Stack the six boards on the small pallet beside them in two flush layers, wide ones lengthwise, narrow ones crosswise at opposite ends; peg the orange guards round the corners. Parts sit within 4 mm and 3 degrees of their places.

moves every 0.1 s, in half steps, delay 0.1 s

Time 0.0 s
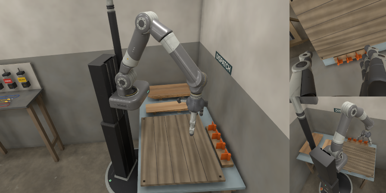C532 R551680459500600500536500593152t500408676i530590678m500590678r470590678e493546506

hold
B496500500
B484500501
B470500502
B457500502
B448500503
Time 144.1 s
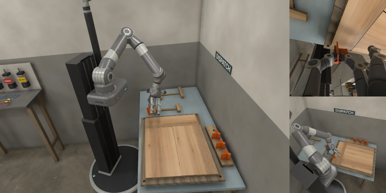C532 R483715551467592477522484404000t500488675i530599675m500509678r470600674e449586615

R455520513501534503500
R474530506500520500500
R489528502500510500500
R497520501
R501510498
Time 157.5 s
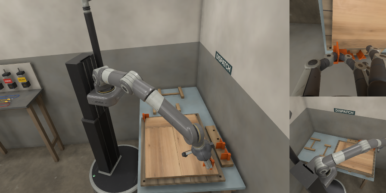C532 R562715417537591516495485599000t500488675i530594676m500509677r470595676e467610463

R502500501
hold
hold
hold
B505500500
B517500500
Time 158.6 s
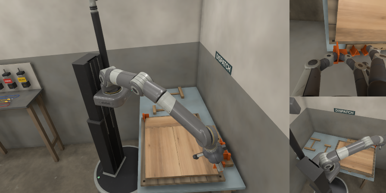C532 R577715412537592517495484599000t500488675i530594676m500509677r470595676e483611458

hold
hold
hold
hold
hold
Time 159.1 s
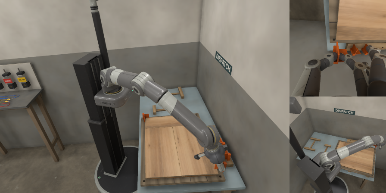C532 R577715412537591517495484599000t500488675i530594676m500509677r470595676e482611458

hold
hold
R500508500502500501500
R501518498503502502500
R501534496503502502500
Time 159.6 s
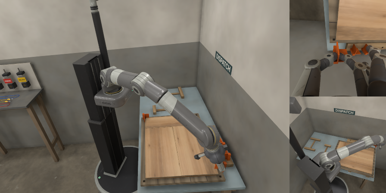C532 R577716412536591517495483598000t500488675i530594676m500509677r470595676e483614458

R499546497505502503500
R498544499
R498536499
R499526502
R499520502
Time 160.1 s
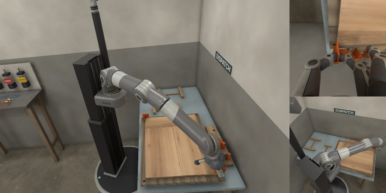C532 R576726411535592519497481598000t500488675i530594676m500509677r470595676e485624458

R499518502497500498500
R496518502495500497500
R494516505493500493500
R494514505492502490500
R494512505492502490500
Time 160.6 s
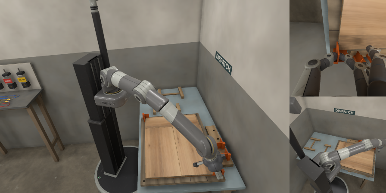C532 R576731412539591516496485599000t500488675i530594676m500509677r470595676e482620456

R495510504493500493500
R498506503
hold
hold
Rt500514494m500478489
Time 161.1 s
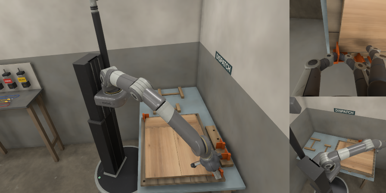C532 R575733413543590512496489599000t500487675i530594676m500511678r470595676e480617455

Rt500499500m500499500
R499502502t500498500m500501500
Rt500497500m500502500
Rt500497500m500503500
Rt500492500i500509496m500509500r500508496
Rt500488500i500519490m500511500r500517491
Rt500492500i500520489m500509500r500517490
Ri500517489r500516489
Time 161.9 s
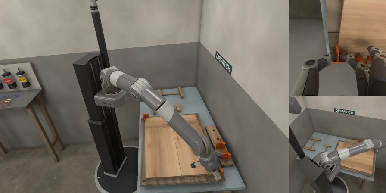C532 R575733413542590512496489599021t500476675i530610668m500521678r470609669e480617455

Ri500513490r500514489
Ri500509492r500512491
R498496499i500506494
R494486498r500504497
R487472501i500502498
